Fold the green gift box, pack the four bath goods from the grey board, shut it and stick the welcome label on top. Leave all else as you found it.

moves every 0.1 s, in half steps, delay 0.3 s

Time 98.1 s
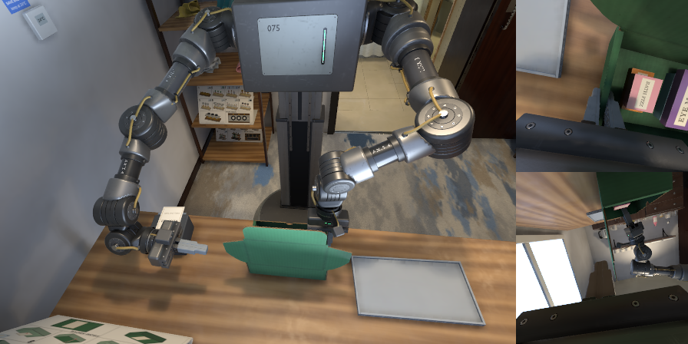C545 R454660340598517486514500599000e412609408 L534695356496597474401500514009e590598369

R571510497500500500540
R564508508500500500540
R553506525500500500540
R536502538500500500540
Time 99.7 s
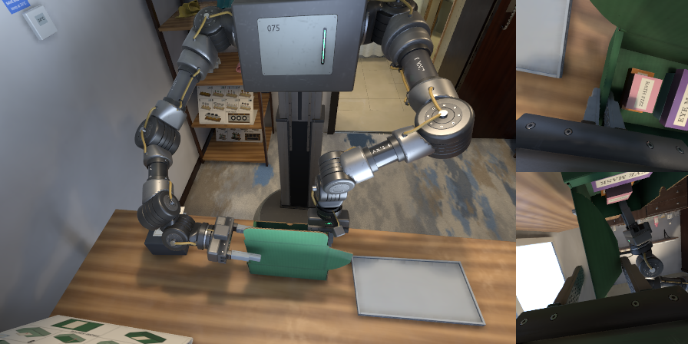C545 R491662342598518487513500599060e417623412 L535695356497597474401500513009e590598369

R498500500500500500460
R498500500500500500460
R500500500500500500460
R500502500500500500460
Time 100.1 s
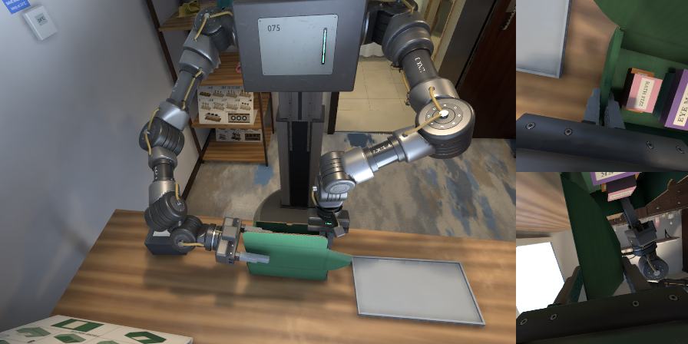C545 R495662341597518486514500599060e419624412 L534695356497597474401500513009e590598369

R500502500500500500490
R498500500500502500490
R498500500500502500491
R498500500500500500490
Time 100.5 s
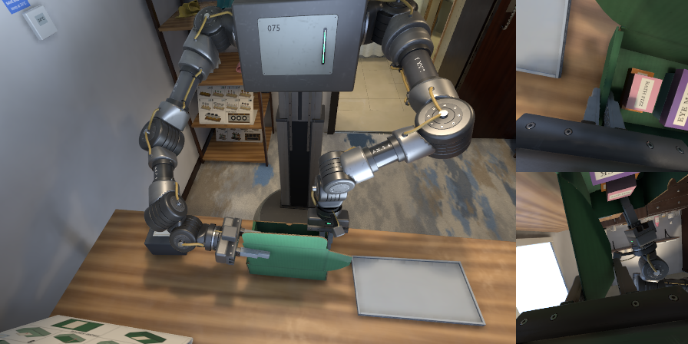C545 R495662341598518487514500599029e419623411 L534695356496597474401500514009e590598369

R500498500500500500490
R500498500500500500495
hold
hold
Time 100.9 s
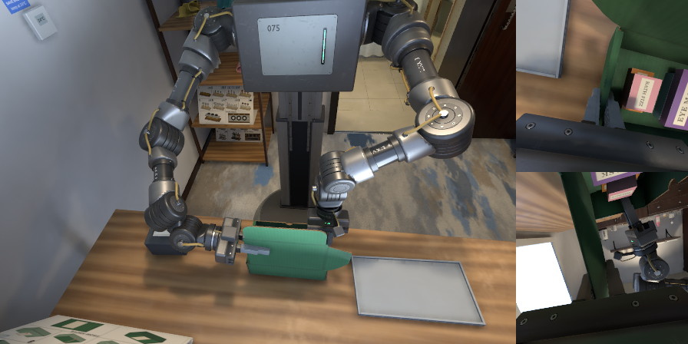C545 R494662341597518486514500599011e419624412 L534695356496597474401500514009e590598369

hold
hold
L500500500500500500521
R500500500498500500504
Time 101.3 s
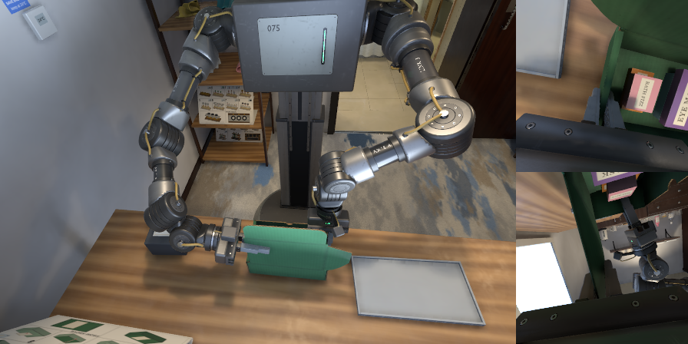C545 R494662341597518487514500599010e419623411 L534695356496597474401500514009e590598369

hold
hold
hold
hold
L501484504
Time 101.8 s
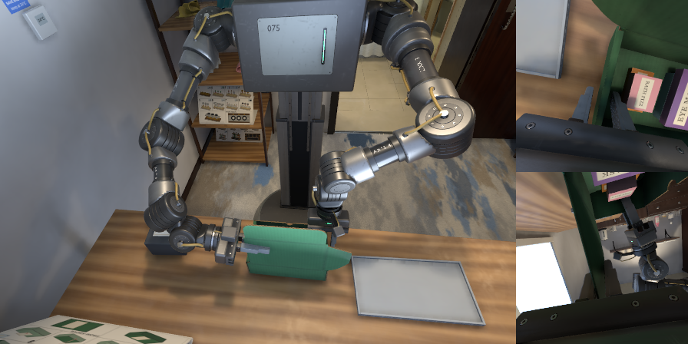C545 R494662341598518487514500599010e419623411 L534695356496596474401500514030e590598369

L502458512
L504436515500500500470
L504428515500502500500
L509438506495512503500e523450494
L515456494489526508500e553464498
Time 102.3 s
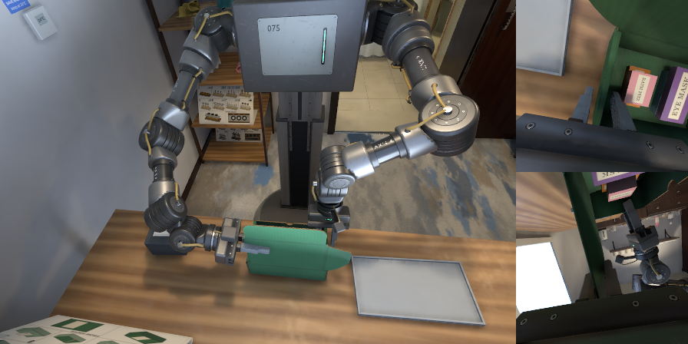C545 R494662341598518487514500599010e419623411 L535690358496596474401500514030e591596368

L526474480482542511500
L531478471477554515500
L534480465475560518500
L534480465473562518500
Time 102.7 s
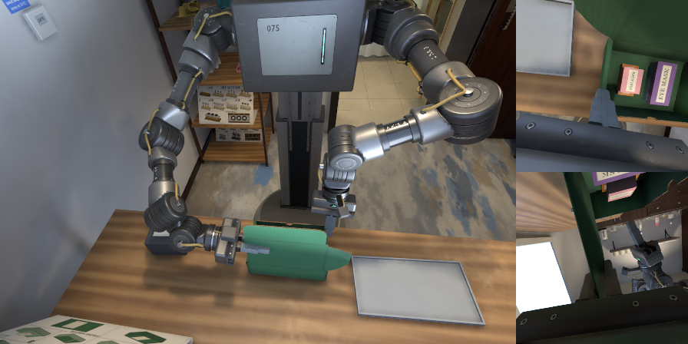C545 R494662341598518487514500599010e419623411 L537679358489595470403497526000e596587367

L534478463472562520500
L533476459472564520500
L530474452474562524500
L525470443477562529500
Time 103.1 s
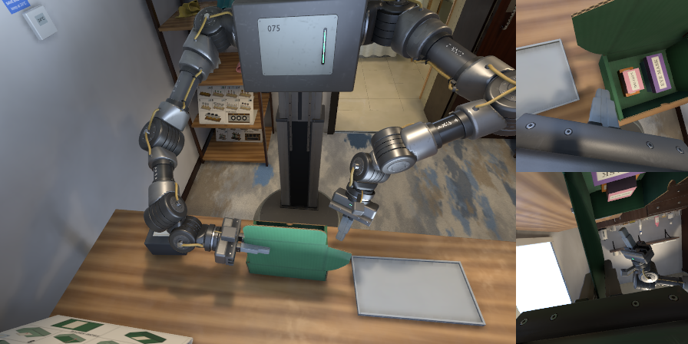C545 R494662341598517487514500599010e419623411 L543675351466587464422495563000e621588373

L523468435480562533500e544500529
L518466428484562536500
L513468433489556533500
L503472444491546529500
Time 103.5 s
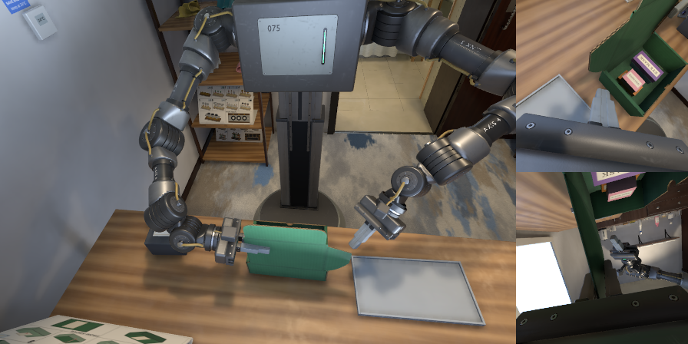C545 R494662341598517487514500599010e419623411 L548669342438573471456498590000e642590384

L484482463495534521500
L458496483496520512500
L444506505499510506500
L449508526
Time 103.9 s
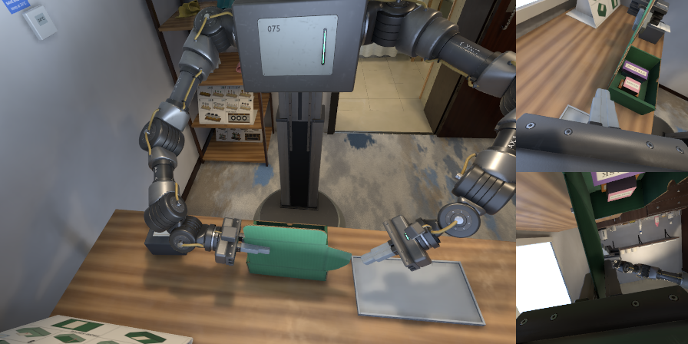C545 R494662341598517487513500599010e419624411 L550664329418556492490499599000e641591383

L466506545
L482502560
L484502564
L470500562
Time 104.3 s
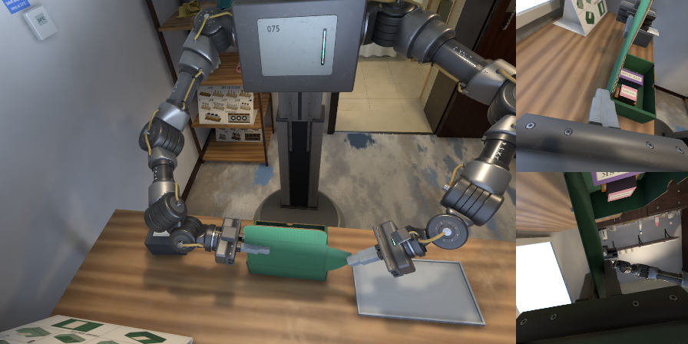C545 R494662341598517487513500599010e419624411 L541664331415553497497500600000e633594379

L453500551
L440500535
L435500516
L432500497
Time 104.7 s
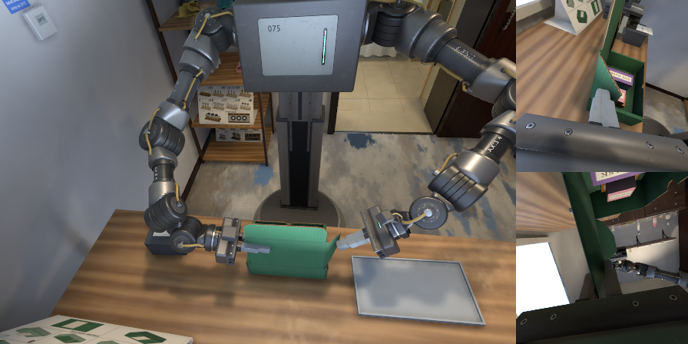C545 R494662342598517489512500599010e420623411 L537665342415553497496500600000e637595382

R502500498500504500500 L439500478
L448500469
L468500471
L484498483
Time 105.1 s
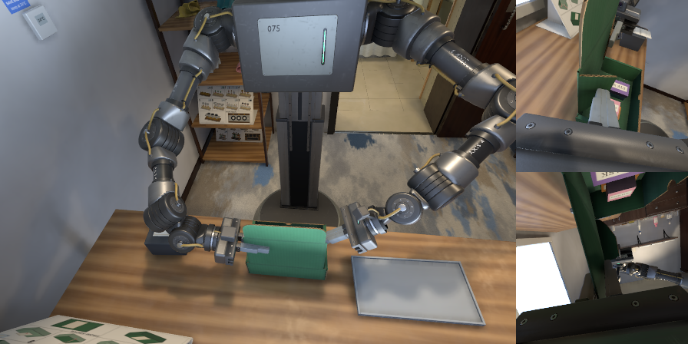C545 R494662341598517487513500599010e419623411 L525665344415553497496500600000e632597379

R504500501 L508498503
L529496523
L556490539498498498500
L579482551499496494500e578466533
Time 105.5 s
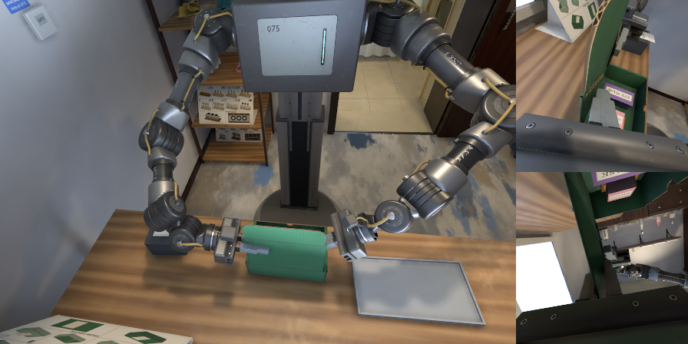C545 R494662341597517485515500599010e419624412 L519665340415553498497499600000e624598376

R503500509494498501500 L590472545500494486500
R503502519481500503500 L590462533500490476500
R503504529465500504500 L575458524495492471540
R504508541450500506500 L553460525485498469540
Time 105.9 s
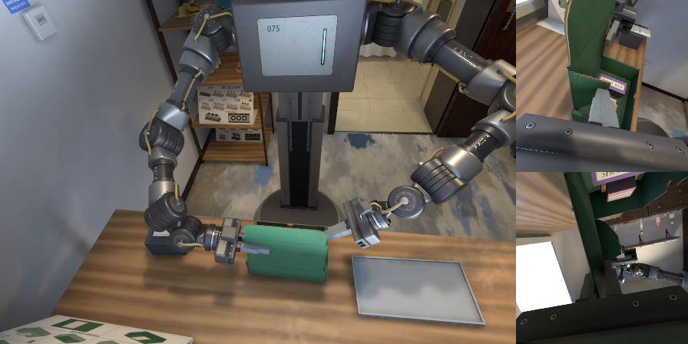C545 R494662341597517486514501599010e419624412 L531662348417555496495500600000e634595380

R503514547442500507500 L528468527476504472540
R503520547438500508500 L512472526472508475534
R505524545438500508500 L498476528471510477500
R505530543438498508500 L483480528471512477500
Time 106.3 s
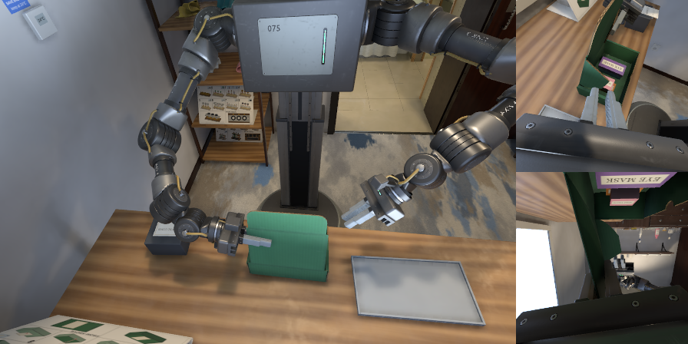C545 R496663347597517481514526595010e414629419 L544655353429569488492509599021e646583385

R504532539440498507500 L461486528471510477500
R503532533446498506500 L435494526473508479500
R502528525455500505500 L411502522477506482500e381478434
R501522518465500502500 L396510520482504485500e355480432
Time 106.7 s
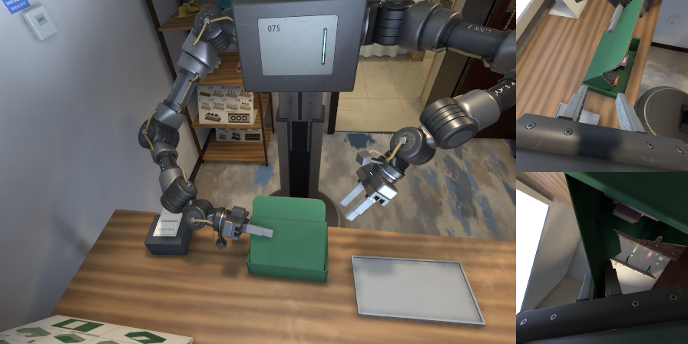C545 R497668356596514475510564576010e408635430 L543650359439576478501529596048e645576384

R500514512478500500500 L392512519484502487500e342484440
R499506506490500500500 L392512519486500488500e335488455
L410514520487500490500e357494473
L433522524489500492500e385506485
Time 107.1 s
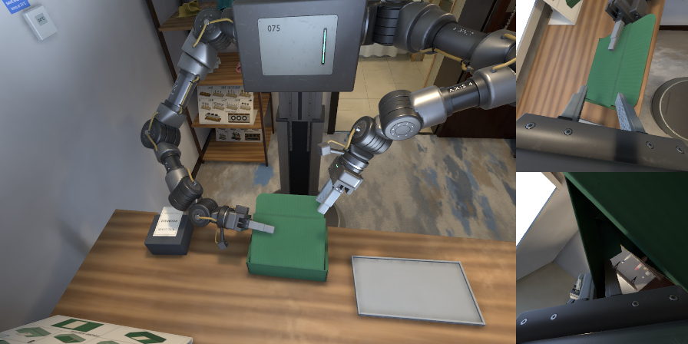C545 R497674361595510472508583555010e407639436 L526651363447578468509543590048e624572373

L464534525e428520492
L486542526e462530500
L501550520498500500500
L504556515
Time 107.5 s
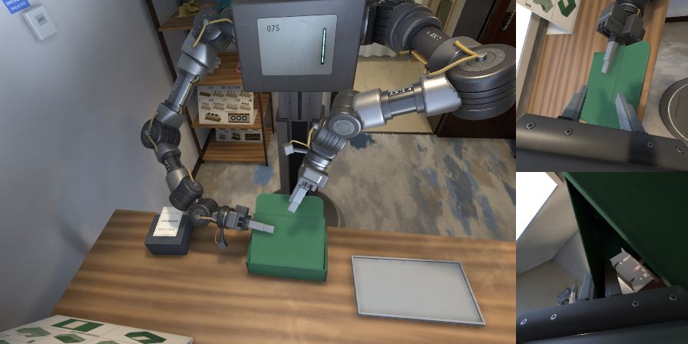C545 R497674361595510471507584553010e407639436 L509655367452579462512549586048e595571367

L502558500
L500558486
L500550474
L499540469
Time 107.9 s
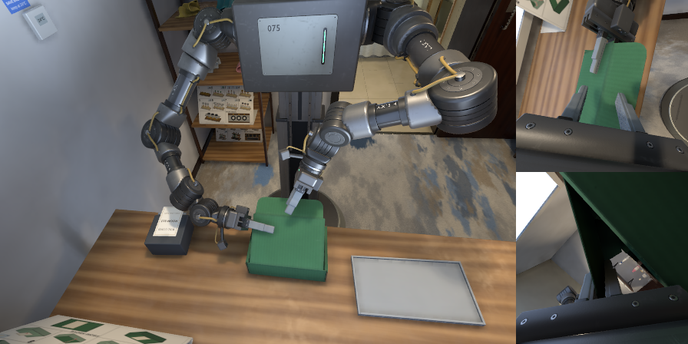C545 R497675361595510471506585552010e407639436 L508664371452578460512550586047e590578366

R502498502496500497500 L499532471
R501504506490498498500 L501526484500500500500
R502514511484498501500 L501522494
R502514512482498501500 L502522500
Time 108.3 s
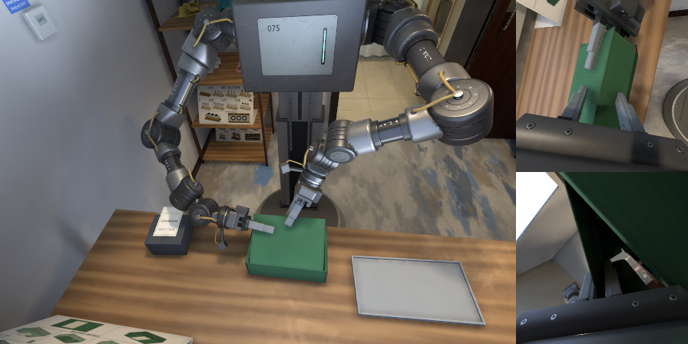C545 R497674361595510471507585552010e407639436 L508672366452579461512550586048e593587367

R502516512482498501500 L502524500500500500497
R502514512482496501500 L502524500500500500508
R502510511484496499500 L502520498
L502514498
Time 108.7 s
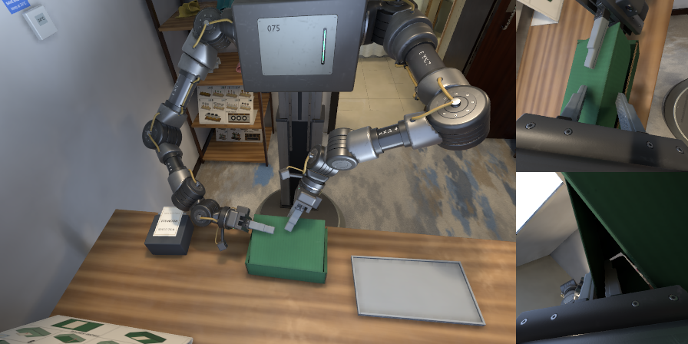C545 R497676361595509469506589545010e407640437 L508676366452578461512550586048e594591368

hold
hold
hold
hold
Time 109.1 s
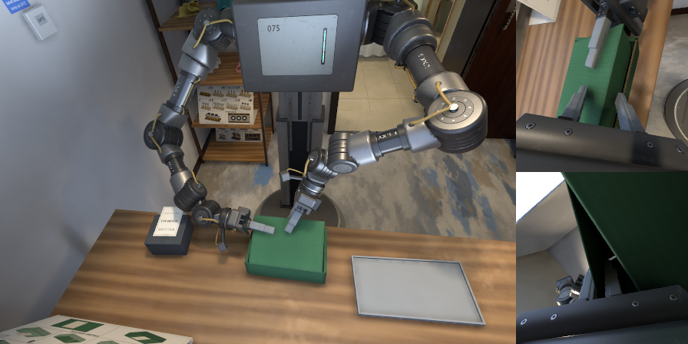C545 R497679362595507469505593536010e408641438 L508679366451578461512550586047e594594368

R500492498498502498520
R497488493498504498500
R497488493498504498500 L502506498
R495492495498502500500
R476494500501502506500
R451494504502502514500
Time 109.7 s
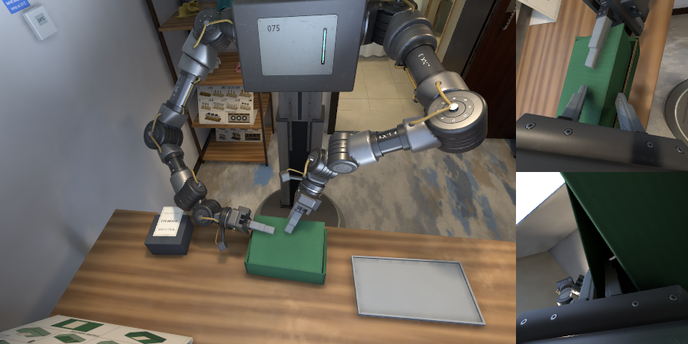C545 R497678362594508467505593536010e408641439 L507679366451578461512551585048e594594368

R428494509502502523500
R421496516504500527495
R412486516503504529500
R404476519502512527500 L504504501500500498527
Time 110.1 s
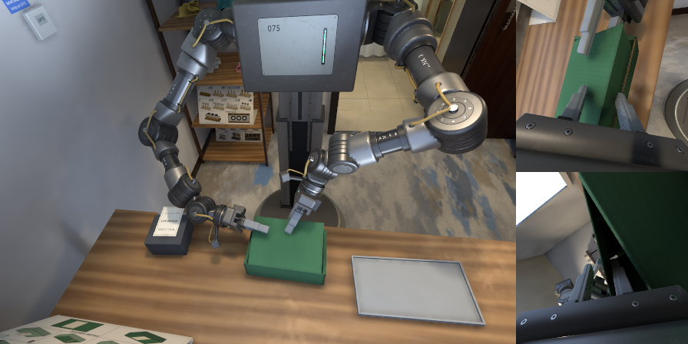C545 R491677362593514467499593537030e404639439 L508679366451578461512550586047e594594368

R410466530497528520500 L505516507
R418460543490542513500 L504528515
R427456553487550508500 L502538514
R426460557485554506500 L500544510
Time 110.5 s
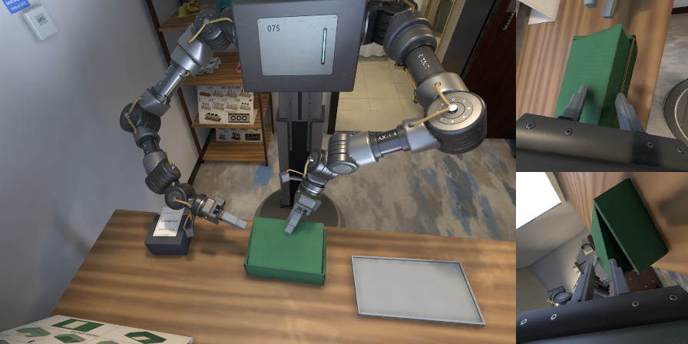C545 R474673365587532462484591539024e391628445 L508680366452578461512550586054e594594368

R425472561485554506500e463470614 L501544504
R424488569483552505500e475474605 L502536502
R423504575485548506500 L502522500
R424518581485546504500 L502506500
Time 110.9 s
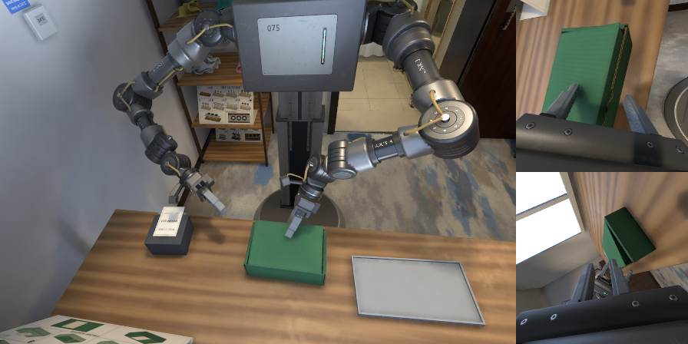C545 R459665376566532432491593535024e379622468 L508687368452578461512550585074e594600370

R426524581487544504500 L508482503502500500500
R426528581487544506500 L514458502504500501460
R423530575487544506500 L520438489509500497460
R418534568487544506500 L526436474517500495460e517418484
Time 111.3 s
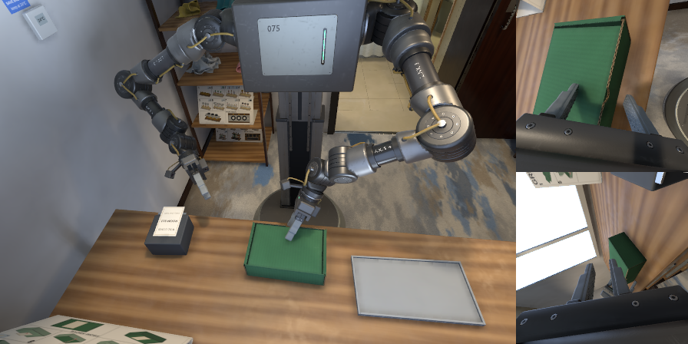C545 R444666391540526412497596528024e375617487 L508690369452578461512551585074e594603370

R411542546487540506500 L531450456526500492460
R411548524489536504500 L531466446532500489460
R421548501491530505500 L532476440534500487465
R437544488493524503500 L530476438536500488500
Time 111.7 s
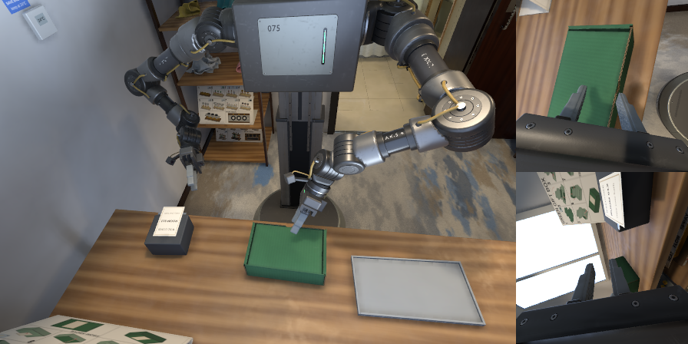C545 R429671405513520403500598520024e379620501 L513679366453582467513544589043e598593368

R463538476 L532476440536502488500
R484528471498506502500 L531476444534502489500
R497516479 L526478454530502491500
L520486465523500494500
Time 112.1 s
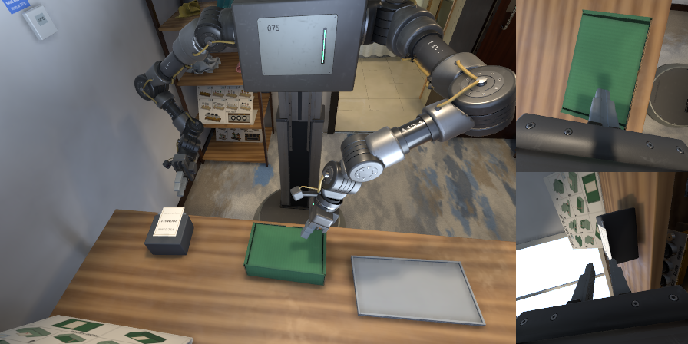C545 R414680405494514401501599514024e384628505 L519674354461591487516520597000e600581367

L511490480513500496500
L505496493
hold
R500500500
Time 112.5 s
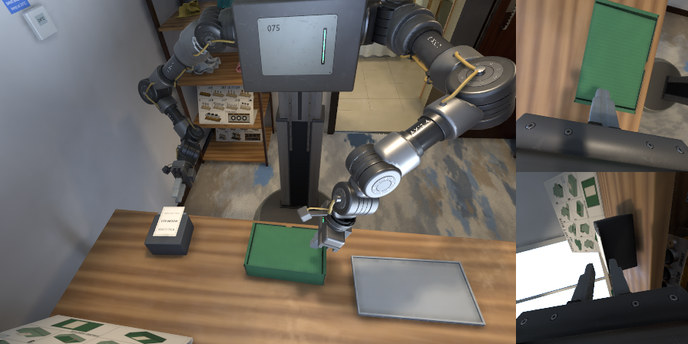C545 R413683402493513401501599513024e387632503 L523671345466594505517501598000e597577367

hold
R500502488
R499506467
R497506453
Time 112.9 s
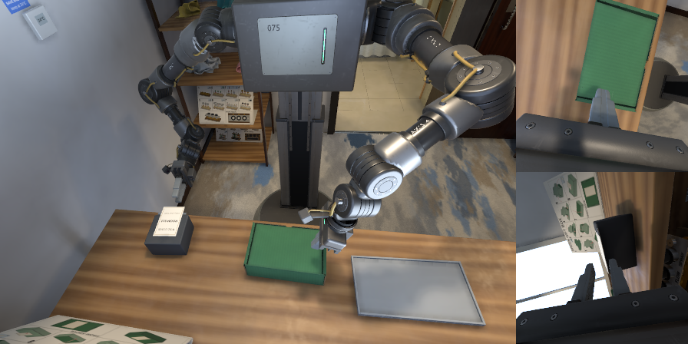C545 R413683402493514401501599514024e387632503 L524670345466594506518500598000e597576367

R496506451
R498504463
Re499504484
R501500496
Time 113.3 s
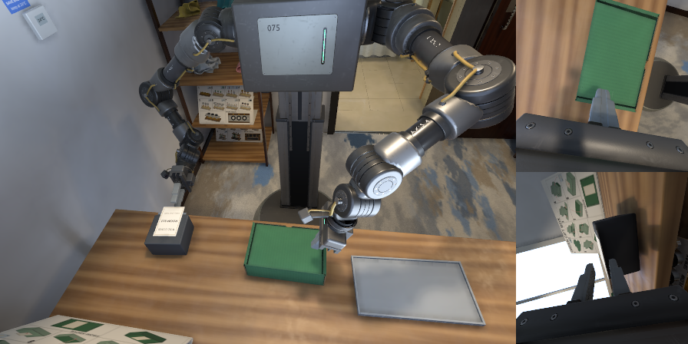C545 R413684395493513401501599513024e388634500 L524670345466594506518500598000e597576367

hold
R500500500500500500476
R500500500
hold
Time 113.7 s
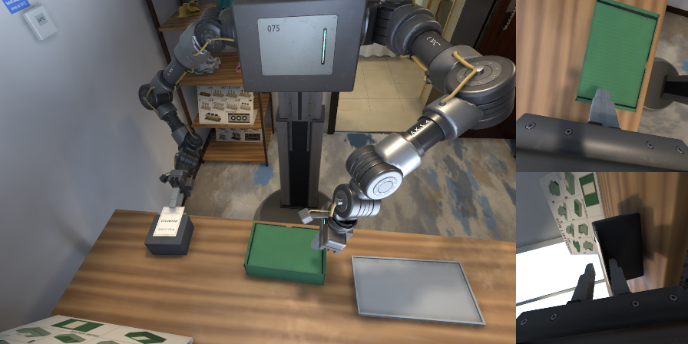C545 R412684392493514401501599514024e388635497 L524670345466594506518500598000e597576367

hold
L500500500
hold
hold
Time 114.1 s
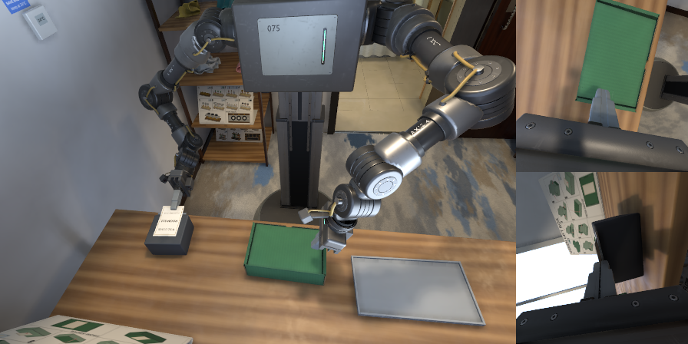C545 R412684392493513401501599513000e388635497 L524670345466594506518500598000e597576367

hold
R501482504
R501462508
R503442521
R505434531
R518436527
R536446514500502500500
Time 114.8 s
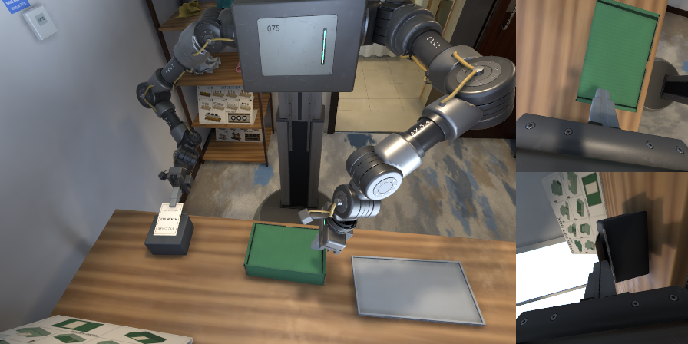C545 R412680393493514401501599514000e386633497 L524670345466594506518500598000e597576367

R564466490
R587486474500504500500
R601498462
R606500458500504500500e584598469
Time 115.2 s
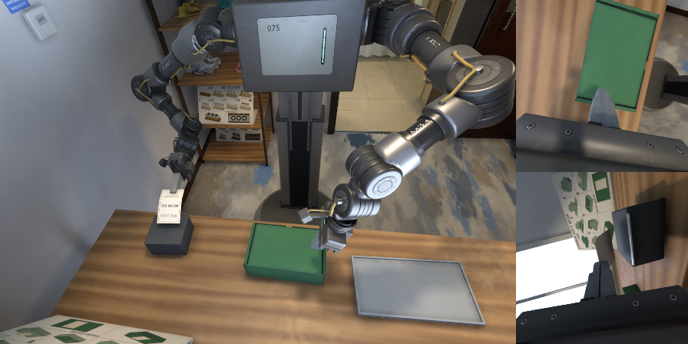C545 R417668397492514401501599514000e383627500 L524670345466594506518500598000e597576367

R606502458500504500500
R606500456
R604500458500504500500
R606502458
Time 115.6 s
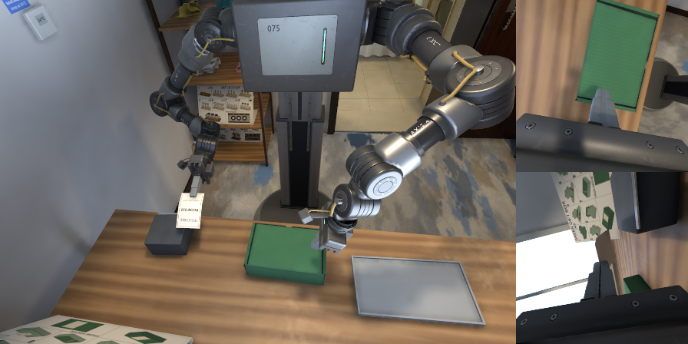C545 R437668389490514402501599514000e395643497 L524670345466594506518500598000e597576367

R606502458500504500500e616562456
R604502458e617550452
R604502458500504500500e619540452
R604502458500504500500
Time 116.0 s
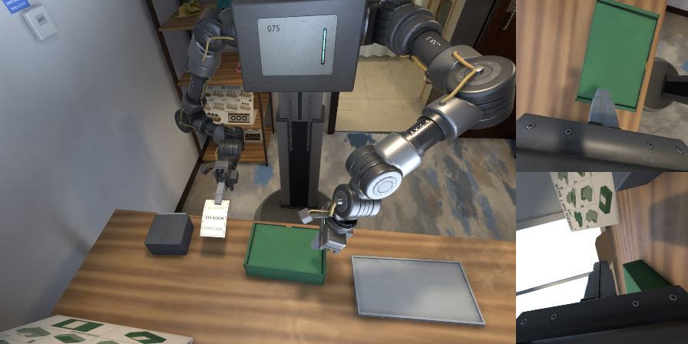C545 R458668381487514402501599514000e417660490 L524670345466594506518500598000e597576367

R606500458500504500500
R604502460
R599504463500502498500
R590510470500502498500
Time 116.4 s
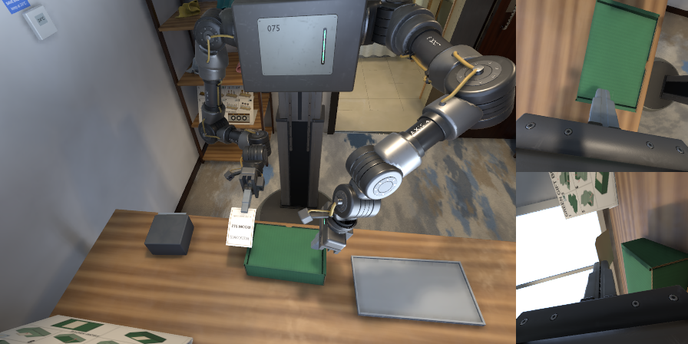C545 R478668372484514402502599514000e441669480 L524670345466594506518500598000e597576367

R572512479
R553514488
R527508496e520498489
hold
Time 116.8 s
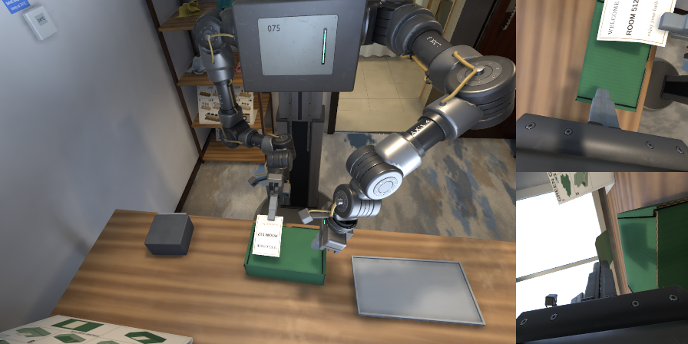C545 R497670365482514403503599514000e463670473 L524670345466594506518500598000e597576367

hold
hold
hold
R502516500 L475508502
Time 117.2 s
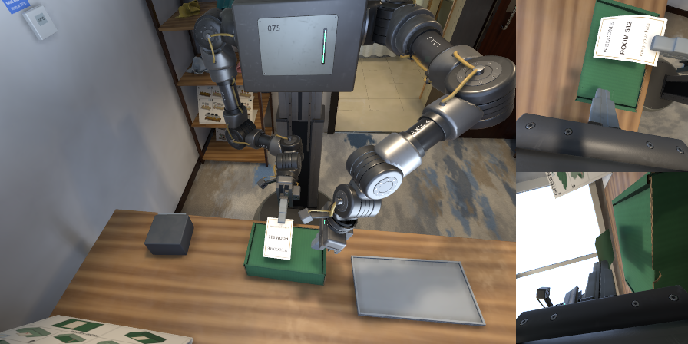C545 R503671364483514403503599514000e469670470 L524670345466594506518500598000e597576367

R502530500 L447516502
R502540500 L420524503
R500538500 L413528502
R502534500 L416530505
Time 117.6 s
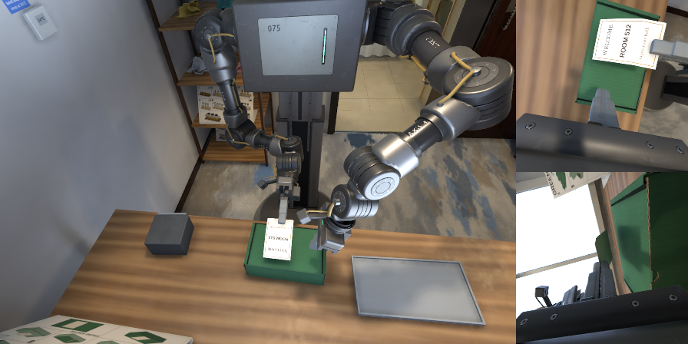C545 R503673364483514403503599514000e469670470 L521671345466594506518500598000e595577366

R502526500 L431530503500500500500
R502514500 L457536501
L482542501
L496540499
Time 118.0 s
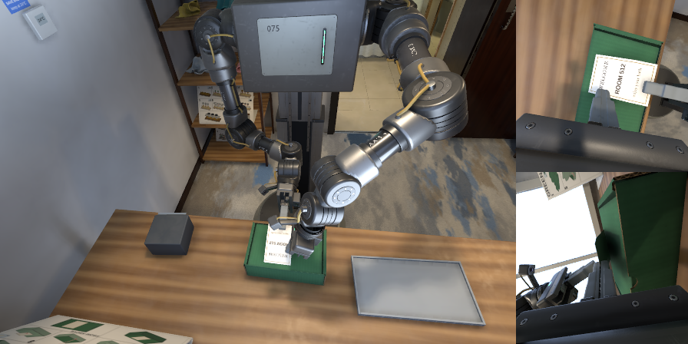C545 R503679364483514402503599514000e469670471 L506676345466594506518500598000e580582367

L498532500
L500518500
hold
hold
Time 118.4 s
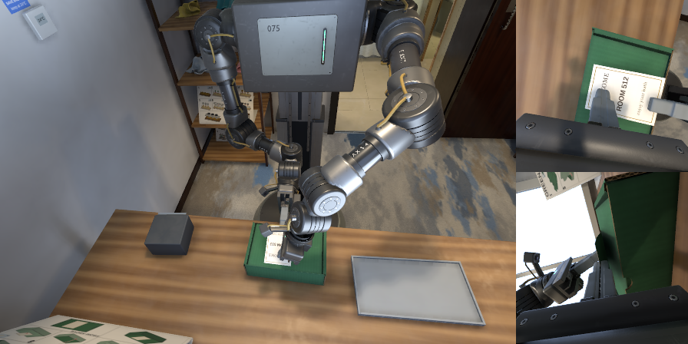C545 R503681364483514403503599514000e469670471 L501684346466594506518500598000e572588369

R500498500500500500516
hold
hold
R499500504
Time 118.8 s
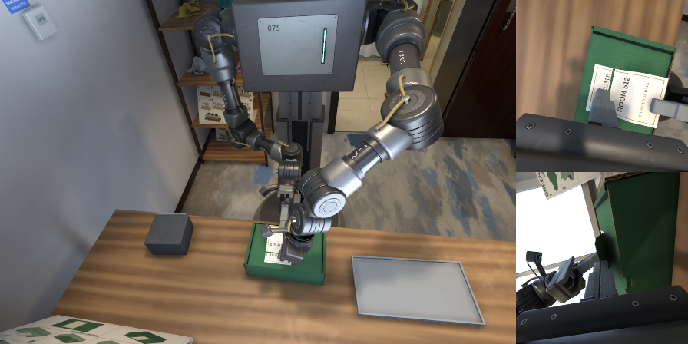C545 R503681364483514403502599514000e469670471 L501685346466594506518500598000e572589369

R503498519
R504496535 L500506500
R500488553
R487480557500500500540
